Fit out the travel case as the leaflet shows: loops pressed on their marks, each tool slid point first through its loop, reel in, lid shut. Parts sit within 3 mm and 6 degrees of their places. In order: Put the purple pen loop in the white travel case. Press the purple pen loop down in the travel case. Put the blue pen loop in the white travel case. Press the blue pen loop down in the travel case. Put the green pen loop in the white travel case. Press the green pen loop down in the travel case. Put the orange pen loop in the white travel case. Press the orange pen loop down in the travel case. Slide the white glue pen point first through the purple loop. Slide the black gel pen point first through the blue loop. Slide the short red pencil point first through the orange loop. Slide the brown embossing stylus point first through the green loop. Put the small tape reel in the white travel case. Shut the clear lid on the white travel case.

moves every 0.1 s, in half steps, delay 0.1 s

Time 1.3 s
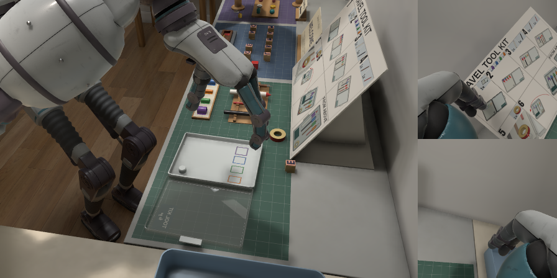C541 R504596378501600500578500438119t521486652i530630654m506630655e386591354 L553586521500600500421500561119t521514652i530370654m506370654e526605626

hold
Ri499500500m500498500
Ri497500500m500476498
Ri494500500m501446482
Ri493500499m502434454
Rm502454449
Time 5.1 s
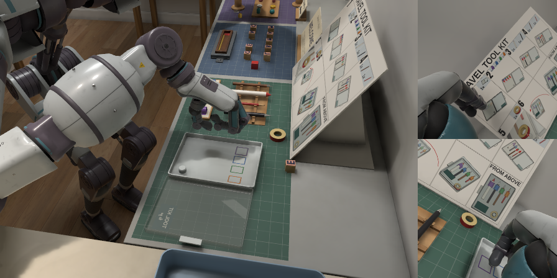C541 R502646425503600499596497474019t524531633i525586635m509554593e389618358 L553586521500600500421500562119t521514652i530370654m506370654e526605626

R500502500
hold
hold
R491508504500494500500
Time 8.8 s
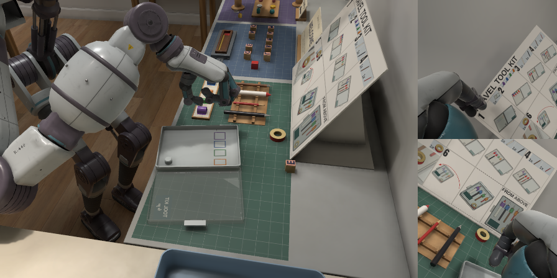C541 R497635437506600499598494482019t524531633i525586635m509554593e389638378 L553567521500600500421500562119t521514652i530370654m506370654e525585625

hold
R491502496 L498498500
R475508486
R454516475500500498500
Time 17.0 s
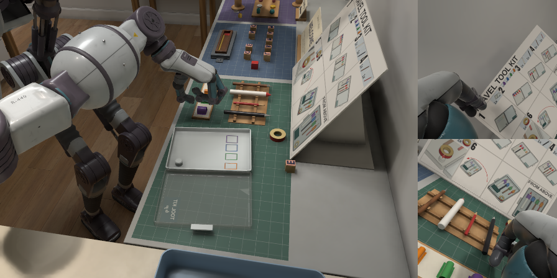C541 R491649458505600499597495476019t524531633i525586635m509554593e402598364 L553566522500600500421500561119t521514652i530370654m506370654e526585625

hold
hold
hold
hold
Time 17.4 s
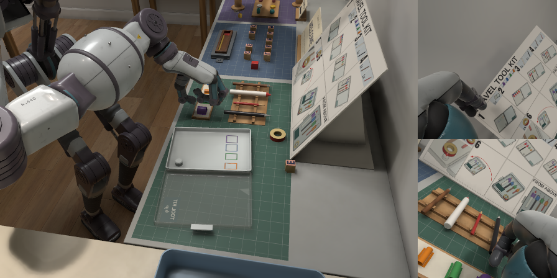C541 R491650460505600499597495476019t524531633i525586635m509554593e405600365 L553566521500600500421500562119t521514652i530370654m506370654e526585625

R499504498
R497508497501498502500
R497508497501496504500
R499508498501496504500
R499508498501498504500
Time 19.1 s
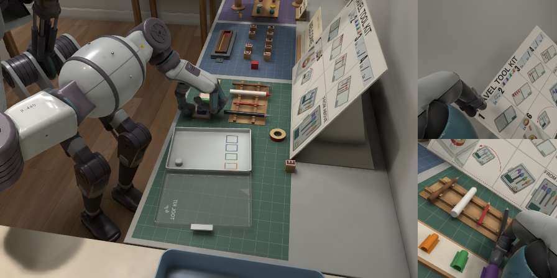C541 R490656459501600500598499479019t524531633i525585634m509554593e403602365 L553566521500600500421500562119t521514652i530370654m506370654e526585625

Ri500501501
hold
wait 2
R503504497499504494500t500501500i500499500
R503506495498506489500t500505500i500495500
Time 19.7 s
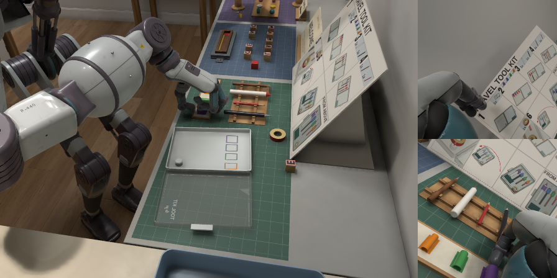C541 R490656459500600500598500479019t524531633i525586635m509554593e403602365 L553566521500600500421500561119t521514652i530370654m506370654e526585625

R501504496498504491500
R500504498i500495500
Ri500496500
hold
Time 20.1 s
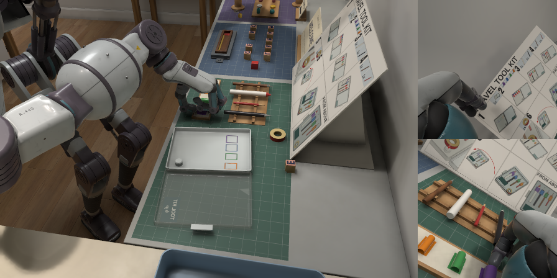C541 R491656458506600499597494476012t524535633i526581635m509554593e401604365 L553566521500600500421500562119t521514652i530370654m506370654e526585625

Rt500502501i500498500
Rt500503501
R500500500
R502480499t500500499i500498499m500500499
R506458493t500500499i500497499m500500496
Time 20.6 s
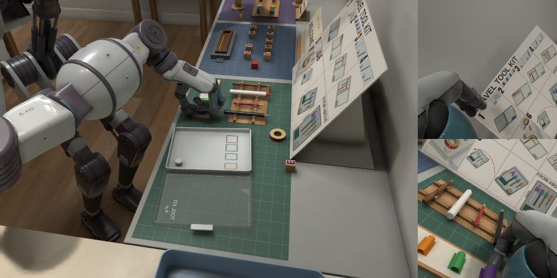C541 R491656458506600499597494476008t524537634i526578635m509554593e401604365 L553566521500600500421500561119t521514652i530370654m506370654e526585625

R521452470499498496500i500498499e487462485
R537462445499494494500m500500496e466460478
R550480425500492492500t500501500m500500496e450470476
R559496413500492490500e447484482
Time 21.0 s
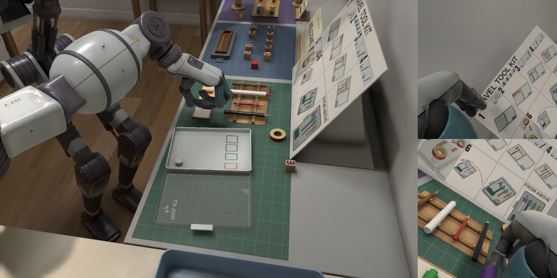C541 R497647450509600498597491479007t524537632i527576634m509554588e399598363 L553566522500600500421500562119t521514652i530370654m506370654e526585625

R562502412500492490500e450488484
R556506418500492490500e458492488
R538520441500494492500
R520534466499496494500m500500501
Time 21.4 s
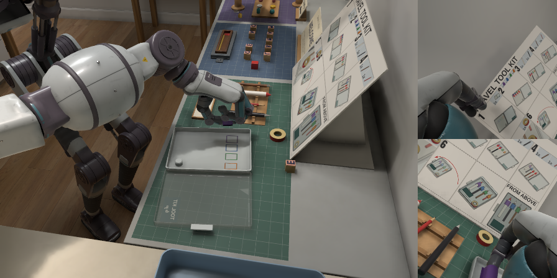C541 R509647433515599499598485485007t524538632i527576634m509554586e389594359 L553566521500600500421500561119t521514652i530370654m506370654e526585625

R509526486i500501501m500500502
R503510497
Rt500499501m500500502
Rm500500502
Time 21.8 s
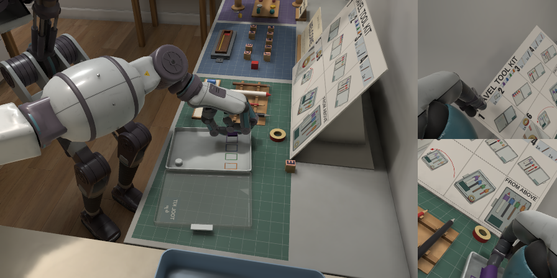C541 R511652430517599499598483486007t524538632i527577635m509554588e387597359 L553566521500600500421500562119t521514652i530370654m506370654e526585625

R500502500
R500510502m500500502
R499520504
R497524503500502500500
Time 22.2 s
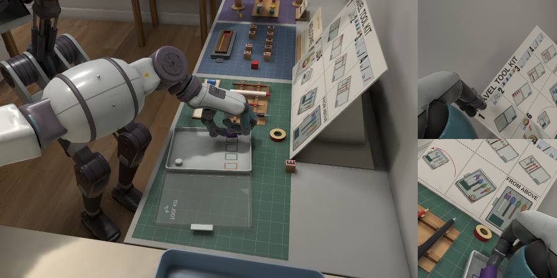C541 R511653430517599499598483486008t524537633i527577635m509554590e386598359 L553566521500600500421500561119t521514652i530370654m506370654e526585625

R498520501
hold
R500504500m500500501
hold
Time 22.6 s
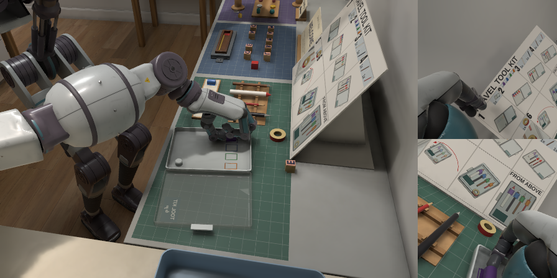C541 R510656430517599499597483485008t524537633i527577635m509554591e386600360 L553566521500600500421500561119t521514652i530370654m506370654e526585625

Ri500501500
hold
Rt500499500i499502500
Rt500497500i499504500m500500501
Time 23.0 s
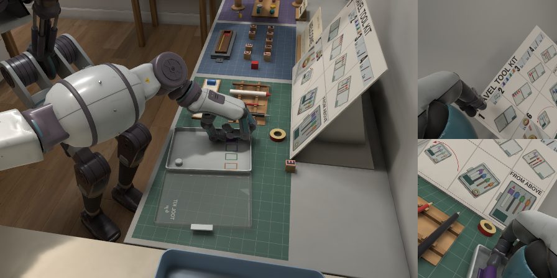C541 R510656430517599499597483485008t524537633i527578635m509554591e386600360 L553566521500600500421500562119t521514652i530370654m506370654e526585625

Rt500496501i499505500
Rt500496501m500500501
hold
Rt501497501i500501500
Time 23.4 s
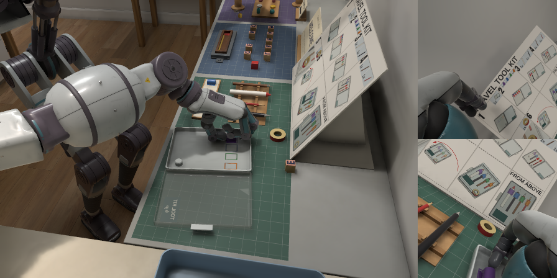C541 R511656430517599499597483485013t524534633i526583635m509554592e386600360 L553566521500600500421500561119t521514652i530370654m506370654e526585625

hold
hold
Rt500497501
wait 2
R500492500501498506500e509480496
R498482500500496510500e515466495
R496478499500496510500t500500501
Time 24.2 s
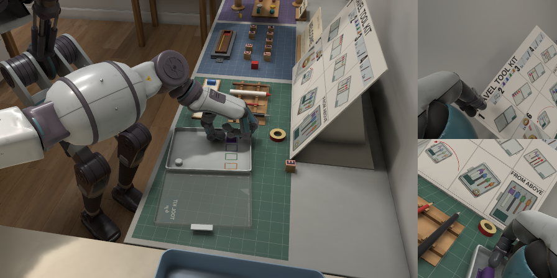C541 R510655430514599499598486486016t524532634i526583635m509554592e387599360 L553566521500600500421500561119t521514652i530370654m506370654e526585625

R489484502501496513500t500501500
R482490500501498513500t500502499
R479496501501500513500
R484504500502500511500
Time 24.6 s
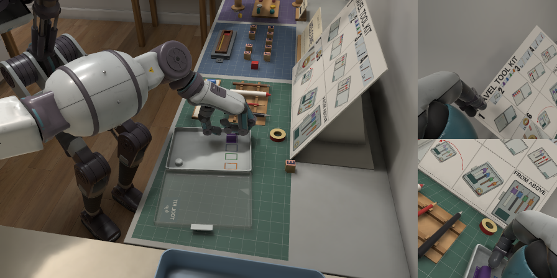C541 R507652431506600500599494488016t524533633i526583635m509554592e389593359 L553566521500600500421500561119t521514652i530370654m506370654e526585625

R491512502501500506500
R496516499
R498518500
hold
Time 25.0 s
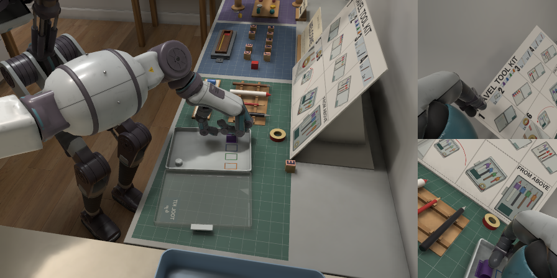C541 R505653431503600500599497488015t524533633i526582634m509554592e389593359 L553566522500600500421500561119t521514652i530370654m506370654e526585625

hold
Ri499502503
hold
Ri499502504
Ri499503504
R498512500t500498500i499505504
R498494501i499506504
R499474506e509480498
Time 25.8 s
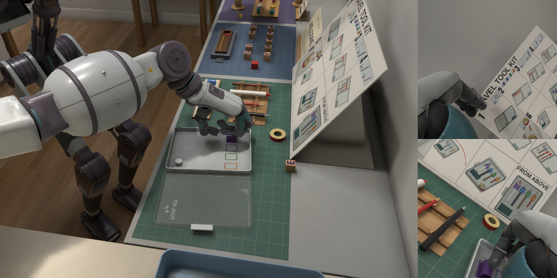C541 R505653431503600500599497488015t524533633i526582634m509554592e389593359 L553566522500600500421500561119t521514652i530370654m506370654e526585625

R497466532500502502500i499504502e526480502
R493470564500504500500i500499499e545492510
R490484586498504500500i501498498e559508518
R490494596498504500500i501498498e572516525
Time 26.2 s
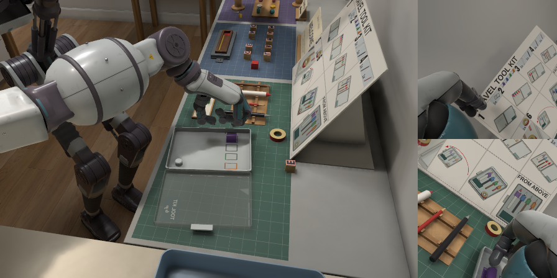C541 R504648438503600500599498487019t524532633i525588637m509554592e393590360 L553566521500600500421500561119t521514652i530370654m506370654e526585625

R490500598500506500500e577520530
R490502596500506498500e580522537
R488500598499506498500i500499500e583522542
R488502598498506500500e587524549
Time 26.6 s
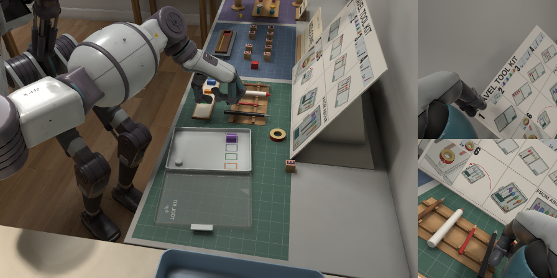C541 R502647458504600500598496482018t524531633i526586635m509554592e409594366 L553566521500600500421500561119t521514652i530370654m506370654e526585625

R490500598500504498500e587522557
R490502598500504498500e586524561
R489500592499504498500e584522565
R489504584498504500500e575522565
